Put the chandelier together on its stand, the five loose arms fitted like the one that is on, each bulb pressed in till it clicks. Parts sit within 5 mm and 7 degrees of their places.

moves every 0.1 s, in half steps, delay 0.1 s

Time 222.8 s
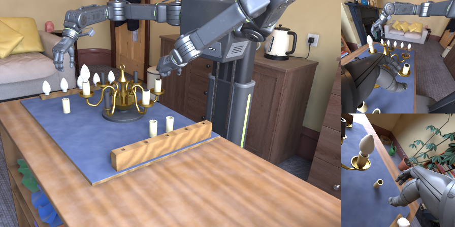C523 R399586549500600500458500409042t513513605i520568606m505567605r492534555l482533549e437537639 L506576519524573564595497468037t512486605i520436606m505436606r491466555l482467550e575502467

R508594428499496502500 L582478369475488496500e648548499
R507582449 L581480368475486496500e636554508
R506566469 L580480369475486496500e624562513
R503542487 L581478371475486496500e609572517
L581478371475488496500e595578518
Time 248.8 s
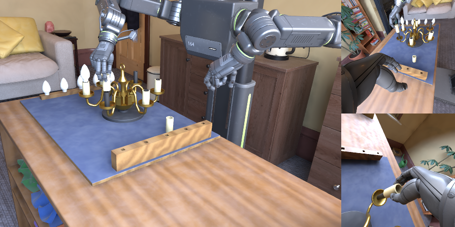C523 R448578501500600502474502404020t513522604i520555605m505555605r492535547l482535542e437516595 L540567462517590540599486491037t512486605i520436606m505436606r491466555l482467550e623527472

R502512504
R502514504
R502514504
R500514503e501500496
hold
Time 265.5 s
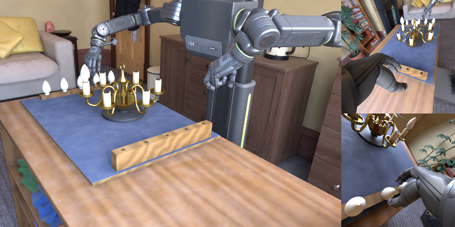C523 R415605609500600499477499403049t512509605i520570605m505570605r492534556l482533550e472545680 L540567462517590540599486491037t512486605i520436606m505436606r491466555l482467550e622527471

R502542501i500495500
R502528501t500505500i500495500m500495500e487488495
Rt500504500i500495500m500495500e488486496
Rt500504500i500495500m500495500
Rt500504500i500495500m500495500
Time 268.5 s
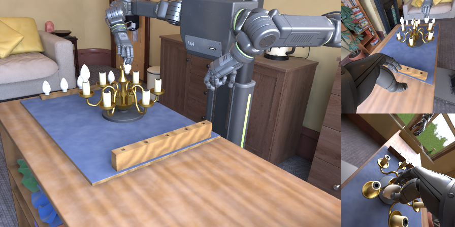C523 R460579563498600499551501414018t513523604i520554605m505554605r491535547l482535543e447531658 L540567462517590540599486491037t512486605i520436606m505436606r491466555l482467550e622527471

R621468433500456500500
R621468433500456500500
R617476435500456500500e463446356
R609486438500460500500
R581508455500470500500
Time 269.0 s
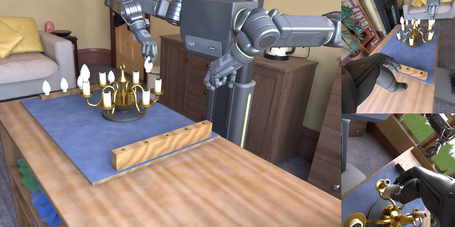C523 R484573550497600500575502433018t513524604i520554605m505554605r491535547l482535543e437521634 L540567462517590540599486491037t512486605i520436606m505436606r491466555l482467550e622527471

R552524472498480499500
R525526487
hold
hold
hold
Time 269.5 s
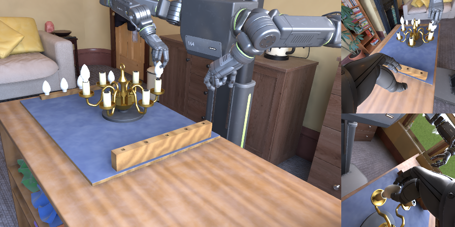C523 R492576545497600499582502442018t513524604i520554605m505554605r491535547l482535543e434518618 L540567462517590540599486491037t512486605i520436606m505436606r491466555l482467550e622527471

hold
R502496501
R502492501
hold
R500494503t503516495r500501499
hold
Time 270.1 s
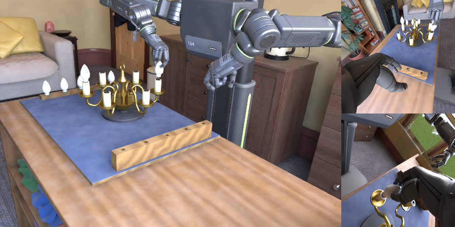C523 R492576544497600499582502442018t513524604i520554605m505554605r491535547l482535543e434518618 L540567462517590540599486491037t512486605i520436606m505436606r491466555l482467550e622527471

hold
Ri498490496
hold
hold
R500500503496500499500
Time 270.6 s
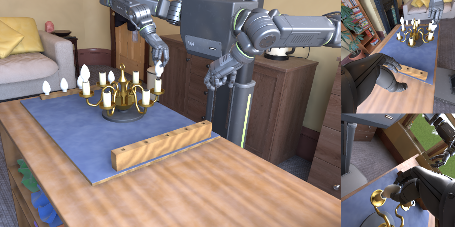C523 R492575545497600499582502442018t513523604i520554605m505554604r491536547l482535543e435518618 L540567462517590540599486491037t512486605i520436606m505436606r491466555l482467550e622527471

R499500504491500498500
R499500504487500497500
R498500506485500496500
R498500506485500496500
R498500506485500496500
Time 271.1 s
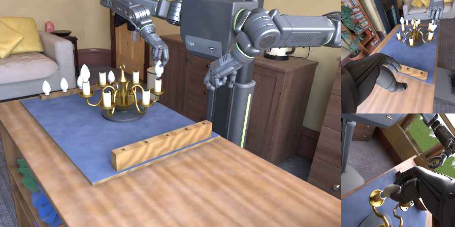C523 R492575545498600493582497442018t514523604i520554605m505554604r491536547l482535543e434520621 L540567462517590540599486491037t512486605i520436606m505436606r491466555l482467550e622527471

R499504504
R499510504
R500514503
R500514503
hold
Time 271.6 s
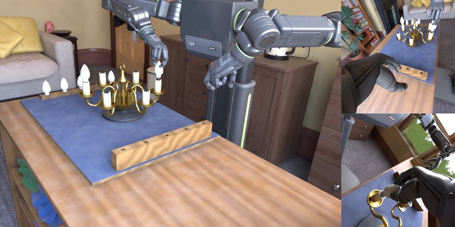C523 R492577545500599487582492443018t514523604i520554605m505554604r491536547l482535543e435522625 L540567462517590540599486491037t512486605i520436606m505436606r491466555l482467550e622527471

R500510503
hold
hold
R500500503
R503492502t501517495i498491498m500494498
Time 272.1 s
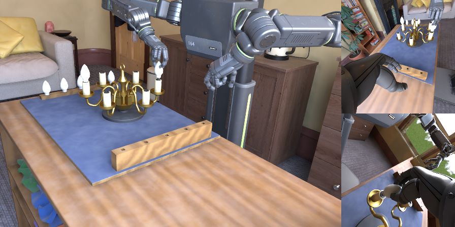C523 R492577545500599486582492443018t513523604i520554604m505554604r491536547l482535543e434523625 L540567462517590540599486491037t512486605i520436606m505436606r491466555l482467550e622527471

R503490502
hold
hold
hold
hold
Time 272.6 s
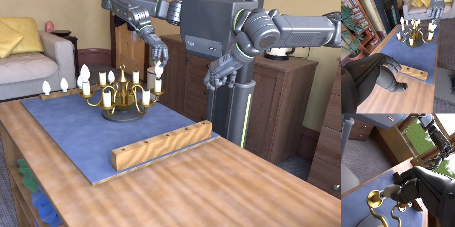C523 R492576545500599487582492443018t513524604i519555605m505554605r491536547l482535543e435522625 L540567462517590540599486491037t512486605i520436606m505436606r491466555l482467550e622527471

hold
R499500504496500502500
R499500504493500502500e503494510
R501504506e502496507
R499508504
R500512503499500502500
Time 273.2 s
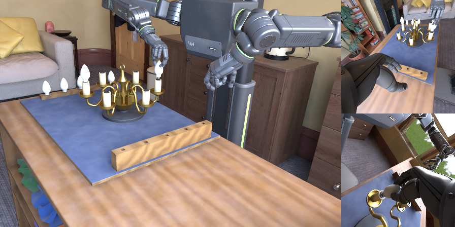C523 R492576545499599484582491443018t513524604i519555605m505554605r491536547l482535543e435522626 L540567462517590540599486491037t512486605i520436606m505436606r491466555l482467550e622527471

R499512502
hold
R500504503
hold
hold
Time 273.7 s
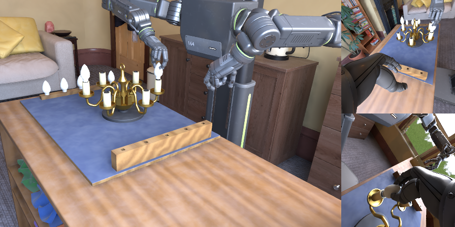C523 R492578545499599484582492443018t513524604i519555605m505554605r491536547l482535543e435522626 L540567462517590540599486491037t512486605i520436606m505436606r491466555l482467550e622527471

hold
R500502503t502526490i498484494m500488495r500500501
R500504503t505537480i497478490m500482491
R500506503t505538480i497478490
R502510501t506539479i499477490m498480490r500500499
R500514503i500479491
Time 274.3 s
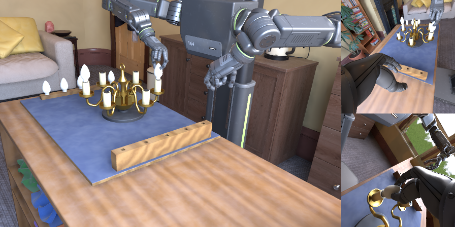C523 R492578545499599484582492443017t512524604i517553605m509554605r491536548l482535543e435522626 L540567462517590540599486491037t512486605i520436606m505436606r491466555l482467550e622527471

R500520503t507539478
R499522502i503476489m504484491
R499526502
R499526502i502476491m504484491
R500528503
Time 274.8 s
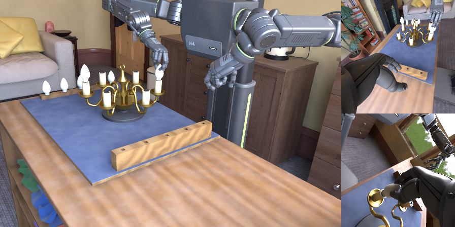C523 R492580545499599483582491443015t517526603i520556605m504552604r492536547l482535543e434523626 L540567462517590540599486491037t512486605i520436606m505436606r491466555l482467550e622527471

hold
Rt501537479i490480492m500481491r500501500
hold
hold
Ri496476490
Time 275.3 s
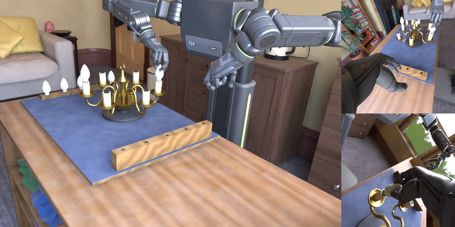C523 R492580545499599483582491443015t515527603i520557606m502554604r492536547l482535543e434524626 L540567462517590540599486491037t512486605i520436606m505436606r491466555l482467550e622527471

hold
R497522500
R497514500
R497506500t502528486i498481493m502484492
R497498500t501510497i500493498m501494498
R497494500t500499500i500501500m500501500
R499494502t500499500i499501500
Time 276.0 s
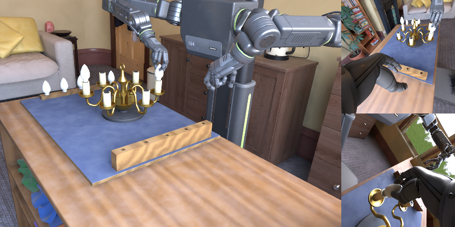C523 R492579545499599484582491443016t515527603i520557606m502555605r492536547l482535543e434524626 L540568462517590540599486491037t512486605i520436606m505436606r491466555l482467550e622527471

Rt500498500i499502500m500502500
Rt500498500i499502500m500503500
Rt500494500i499505500m500506500r500499501l500500501
Rt499486500i500509499m501511500r500500503l500499503
Rt499486501m503510500r500499504
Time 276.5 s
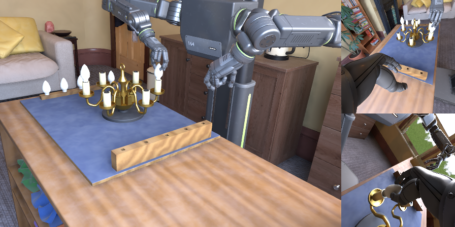C523 R492579545499599484582492443027t514521603i519562606m502560605r492536548l482535544e435523626 L540567462517590540599486491037t512486605i520436606m505436606r491466555l482467550e622527471

Rt499492501m503506500l500499504
Rr500497504
Ri501500500r500498503l501499503
Rm501500500r500499503
R500496503l500500501
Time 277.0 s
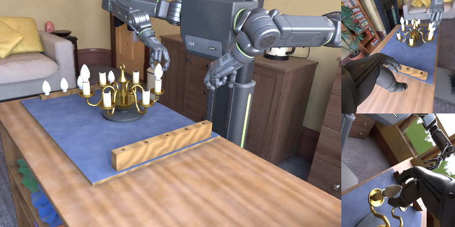C523 R492579545499599484582492443045t513510604i520568605m505568605r492533554l482533549e435523626 L540567462517590540599486491037t512486605i520436606m505436606r491466555l482467550e622527471

R501476506l500500501
R499454512t500498500i500502500m500502500r500500501
R487436520501506498500
R468432531501514498500
R435456541502528497500
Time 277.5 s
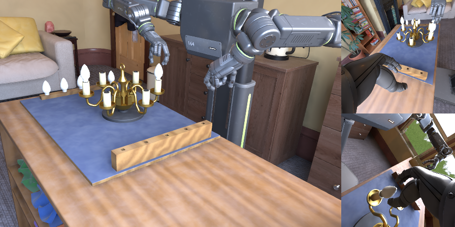C523 R491572547499599484581492442048t513509604i520570605m505570605r492533555l482533550e435522629 L540567462517590540599486491037t512486605i520436606m505436606r491466555l482467550e622527471

R411490549502538494500
R396518558503546492500
R393532566506550492500
R398538578508552493500
R407538587507552495500
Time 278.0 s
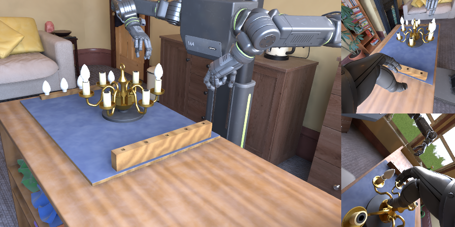C523 R473571557499599487562490422048t513509604i520570605m505570605r492533555l482533550e442528650 L540567462517590540599486491037t512486605i520436606m505436606r491466555l482467550e622527471

R418540598507552498500
R424540606507552498500e604556604
R430542613507552498500e615560600
R433542615507552498500
R436542617505552497500
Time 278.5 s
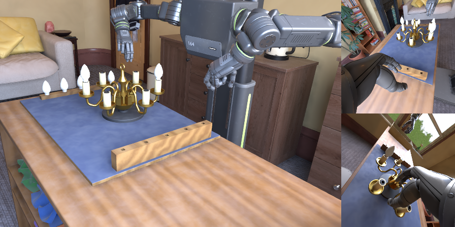C523 R458578574498600490534492406048t513509604i520570605m505570605r492533555l482533550e460538672 L540567462517590540599486491037t512486605i520436606m505436606r491466555l482467550e622527471

R436542617508552496500
R437542619508552496500e608530547
R436540617507552498500e600522538
R436542617507554498500e589520526
R436542617507552498500e578514520
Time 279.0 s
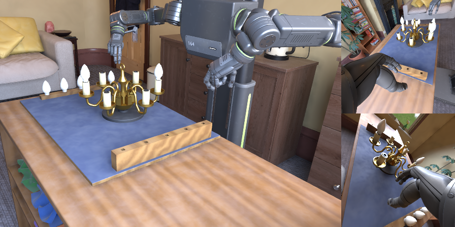C523 R443587599499600495495495400048t513509604i520570605m505570605r492533555l482533550e483546684 L540567462517590540599486491037t512486605i520436606m505436606r491466555l482467550e622527471

R437546616508552496500e566510516
R442550610507548498500e551506510
R456554585507536498500e535506507
R471554556506524499500
R485540529
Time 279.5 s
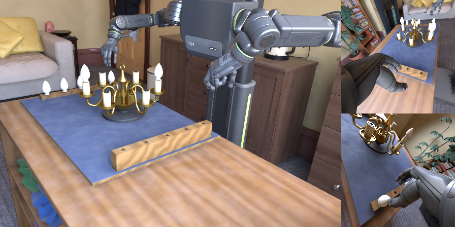C523 R432596619500600499465499407048t513509604i520570605m505570605r492533555l482533550e496548688 L540567462517590540599486491037t512486605i520436606m505436606r491466555l482467550e622527471

R493522512502506501500
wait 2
R502500501
hold
R502502501
R502516501
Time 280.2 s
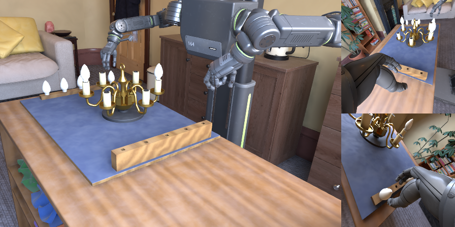C523 R431601622500600500461500408048t513509604i520570605m505570605r492533555l482533550e496549688 L540567462517590540599486491037t512486605i520436606m505436606r491466555l482467550e622527471

R502532501
R502546501
R500552500
R500548500
R502538501t500503500i500497500m500497500e497512498
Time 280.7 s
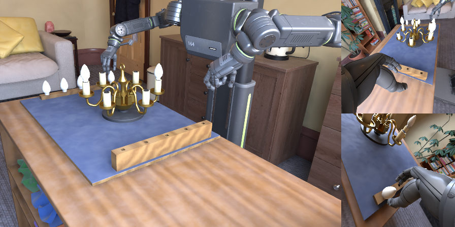C523 R431607621500600500461500408048t513509604i520570605m505570605r492533555l482533550e495549687 L540567462517590540599486491037t512486605i520436606m505436606r491466555l482467550e622527471

R502528501499500502500t500506500i500495500m500495500
R502518501i500495500
R502510501t500505500i500495500m500495500
Rt500504500i500495500m500495500
Rt500504500i500496500m500495500
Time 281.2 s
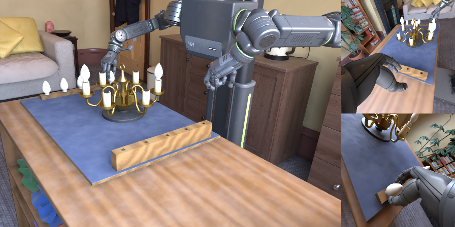C523 R430613621500600499461499408037t513514604i520565605m505565605r492533555l482533550e495551687 L540567462517590540599486491037t512486605i520436606m505436606r491466555l482467550e622527471

Rt499504500i500496500m500495500
Rt499504500i500496500m500495500
Rt500504500i500496500m500495500
Rt500499500i500496500m500501500
Rt500503499i500499500m500499499
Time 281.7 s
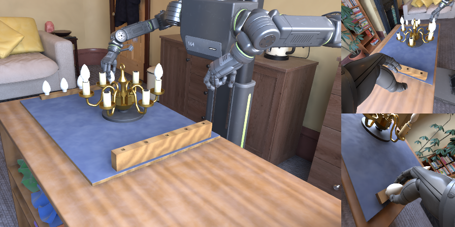C523 R430613621499600499461499408027t512519605i520559605m505558605r492533555l482533550e495551687 L540567462517590540599486491037t512486605i520436606m505436606r491466555l482467550e622527471

Rt501511497i499497499m500495498r500501498l500500499
R502498501t502518495i499494498m500492497r500500497l501500498
R502490501t502518496i499492498m500492498
R502480501i499492498m500491497r500500498l501500498
R502472501t501516496r500500498l500500498
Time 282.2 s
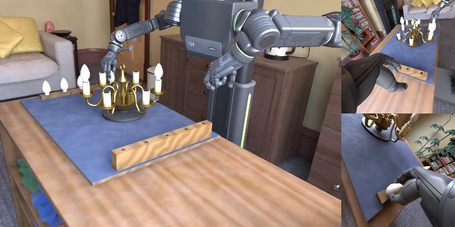C523 R430612621499600499461499408024t513521604i520558605m505558605r492534553l483533548e495551687 L540567462517590540599486491037t512486605i520436606m505436606r491466555l482467550e622527471

R502468501r500500498l500500498
R502474501r500500498l500500498
hold
Rr500500498l500501498
hold
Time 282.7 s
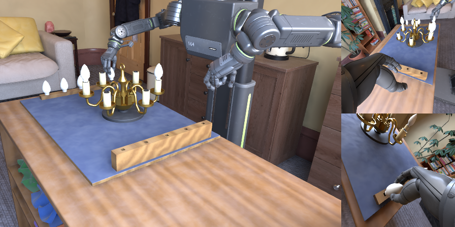C523 R431608621499600499461499408024t513521604i520558605m506558605r492533550l482533546e496549687 L540567462517590540599486491037t512486605i520436606m505436606r491466555l482467550e622527471

hold
R504488478r500501499l500501499
R509474453
R515458423499500502500e464490494
R519446401e449490490
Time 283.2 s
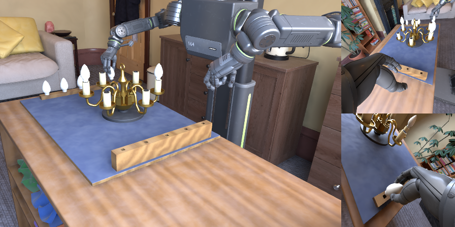C523 R431606619499600499461499408024t512521604i520558605m506558605r492534548l482534544e494549687 L540567462517590540599486491037t512486605i520436606m505436606r491466555l482467550e622527471

R522438385499502502500r499501499l500501499e431494481
R522434378
R522432375500502503500
R523432373
R526432373498500503500
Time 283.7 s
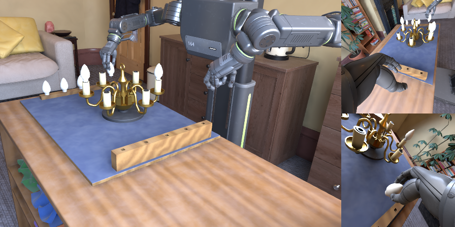C523 R435594597498600499460499408024t512521604i520558605m506558605r491535547l482536543e480546683 L540567462517590540599486491037t512486605i520436606m505436606r491466555l482467550e622527471

R526432373
R526432373498502503500
R525432375
R524432372
R524432372e404418373
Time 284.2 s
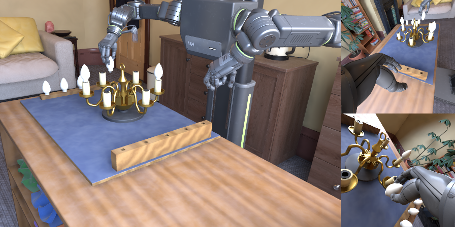C523 R439581572497600500460498409024t512521604i520558605m506558605r491535547l482536543e456536668 L539567462517590540599486491037t512486605i520436606m505436606r491466555l482467550e622527471

R526432373e418416367
R525432375498502503500e435416365
R529434375e451422362
R536438376e464426358
R553452377e475434356
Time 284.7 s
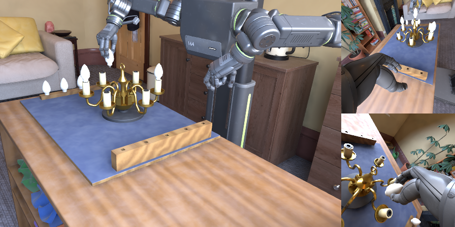C523 R443568546496600499459498409024t512521604i520558605m506558605r491535547l482536543e440521642 L540567462517590540599486491037t512486605i520436606m505436606r491466555l482467550e622527471

R571468383498500503500e487442355
R593492398e497456355
R608510411498502503500e505468357
R619526426e514480356
R622536435e521488359
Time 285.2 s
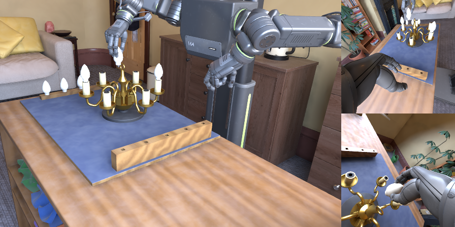C523 R458563523494600499458497409024t512521604i520558605m506558605r491535547l482536543e437509613 L540568462517590540599486491037t512486605i520436606m505436606r491466555l482467550e622527471

R618546443499500502500e529494363
R609554451e540488371
R580558466e535494400
R550554481497500500500e525506433
R522538494
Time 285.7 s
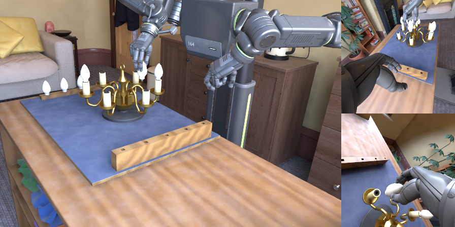C523 R480572512493600499458496409024t512521604i520558605m506558605r491535547l482536543e443506587 L540568462517590540599486491037t512486605i520436606m505436606r491466555l482467550e622527471

hold
hold
hold
hold
hold
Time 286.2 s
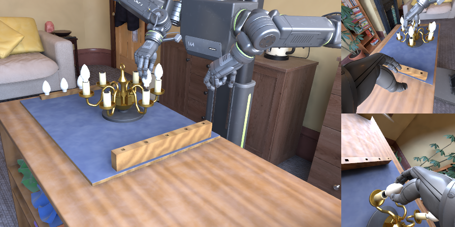C523 R482577511493600498458495410024t512521604i520558605m506558605r491535547l482536543e444508583 L540567462517590540599486491037t512486605i520436606m505436606r491466555l482467550e622527472

hold
hold
Rt502515496m499490496r500501500
R499498504
hold
hold
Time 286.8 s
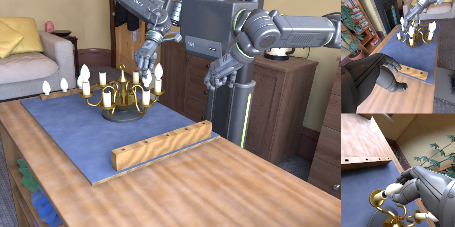C523 R482577511493600498458495410023t513521604i520558605m505557605r491536547l482536543e444508583 L540567462517590540599486491037t512486605i520436606m505436606r491466555l482467550e622527471

hold
R500502503500500503500
R500506503
R500510503502500504500
R500514503500500503500
R499514504
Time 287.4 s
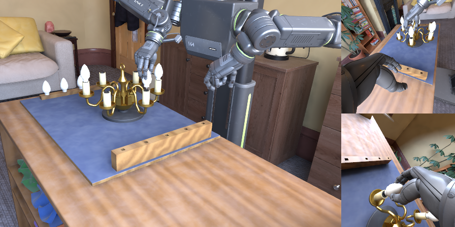C523 R482578511491600499458495410023t513521604i520558605m505557605r491536547l482536543e444508582 L540567462517590540599486491037t512486605i520436606m505436606r491466555l482467550e622527471

R499514504
hold
hold
hold
hold
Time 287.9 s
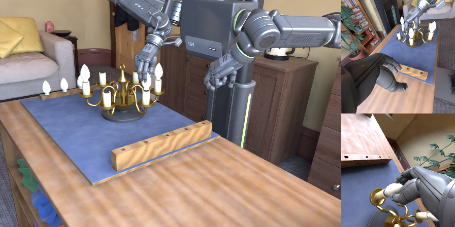C523 R482580511491600499458495410023t513521604i520558605m505557605r491536547l482536543e444509581 L540567462517590540599486491037t512486605i520436606m505436606r491466555l482467550e622527471

R502500501502500501500t501520494i499490497m500490496
R502502501t503532486i498483495m500483493l500499501
R502506501t504538481i497480493m499480491
R500508503t505539479i496479492m499478489
R500512503t506539480i496478492m500478489l500500499
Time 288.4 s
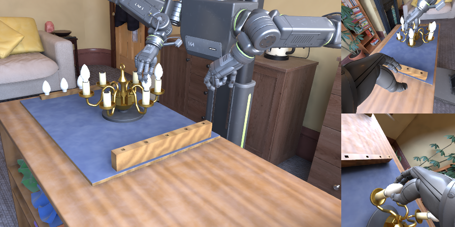C523 R482580511490600499458495409021t512523604i520557605m502555605r491536547l481535543e444510581 L540567462517590540599486491037t512486605i520436606m505436606r491466555l482467550e622527471

R500518503i497477491
R500522503
R500526503
R500528503t506541478i498479492m497479490
R500528503
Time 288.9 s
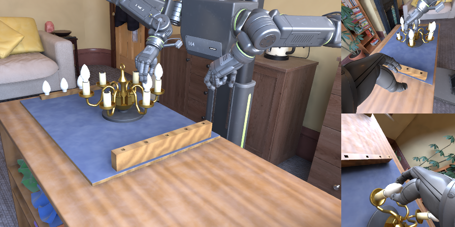C523 R483581510490599498458494410022t511521604i519556605m508556605r491536547l481535542e444511580 L540567462517590540599486491037t512486605i520436606m505436606r491466555l482467550e622527471

hold
R496524505
hold
hold
R496514505
R496506505t506531487i499482495m505487494
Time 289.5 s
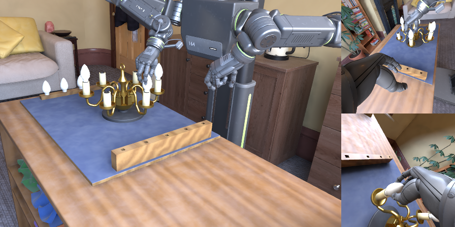C523 R483582510489599498458494410019t510524603i518558605m499552604r491536547l481535542e444511580 L540567462517590540599486491037t512486605i520436606m505436606r491466555l482467550e622527471

R496500505t502511497i500494499m502496498
R496494505t500499500i499500500m499500500e503488502
R498494503t499499500i499501500m498501500e500492503
Rt499499500i499501500m499502500e503492500
Rt500499500i500502500m499503500
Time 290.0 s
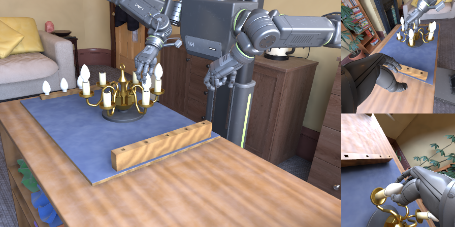C523 R482581511490600499458495410023t511521604i518560605m499553604r491536547l481535542e444510580 L540568462517590540599486491037t512486605i520436606m505436606r491466555l482467550e622527471

Rt501494500i500506500m501507501r500499502l501499502
Rt502488500i501511500m502512501r500498503
Ri501508500m504511501r500497504l501499505
Rt501495500i501502500r500499505
Rm504503500
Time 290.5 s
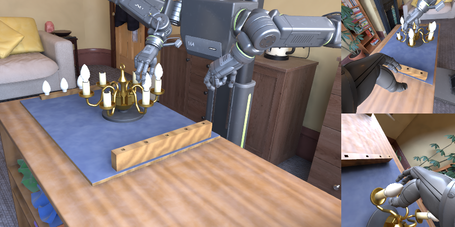C523 R482581511490600500458495410045t512510604i519570605m501566605r491533551l482533546e445509580 L540567462517590540599486491037t512486605i520436606m505436606r491466555l482467550e622527471

Rr500501503
Rm502501500r500500502l500500501
R500496503l500500501
R503476502l500500501
R502452504t501498501i500502500m501502500l500500501
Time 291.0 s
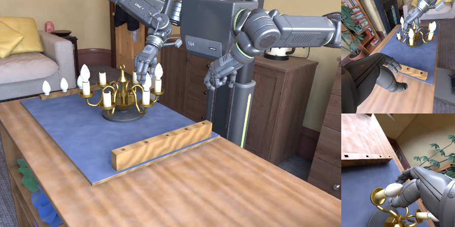C523 R482581511490600500458495410046t512510604i519568605m505568605r492534555l482533549e445509580 L540567462517590540599486491037t512486605i520436606m505436606r491466555l482467550e622527472

R494428511
R476416521m500502500
R442432538e479472588
R406460556500498497500e466496618
R381482567501498496500e462516636
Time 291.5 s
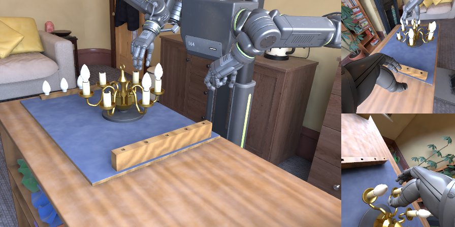C523 R477568514490600499458495409050t513508605i519570605m505570605r492534555l482533549e444503588 L540568462517590540599486491037t512486605i520436606m505436606r491466555l482467550e622527472

R369494573e466528644
R368498574e476536641
R370500576500500497500e486540634
R368500574500498497500e495542626
R368502574
